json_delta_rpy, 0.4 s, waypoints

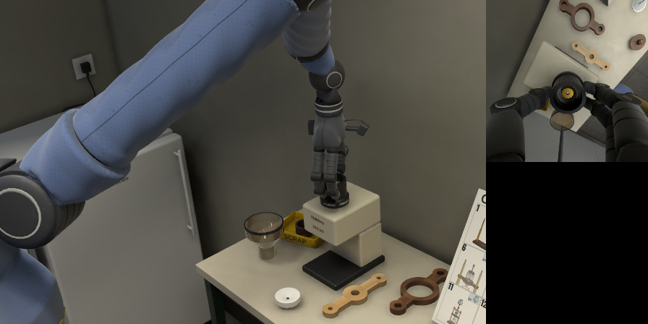R 557 -690 241, 1 1 -100, -97 25 -1, 50, tips 0 -37 176, 15 36 178, -15 35 178. Camera -823 -811 1008, 87 21 -45, 17 -98 -12

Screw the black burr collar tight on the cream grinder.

{"arm": {"position": {"x": -0.1, "y": -0.6, "z": -0.3}, "rotation": {"roll": 0.2, "pitch": 0.3, "yaw": -47.0}, "grip": 0.23, "thumb": {"thumb_x": 0.0, "thumb_y": 15.9, "thumb_z": -4.0}, "index": {"index_x": 0.0, "index_y": -11.7, "index_z": -2.2}, "middle": {"middle_x": 0.0, "middle_y": -11.5, "middle_z": -2.7}}}
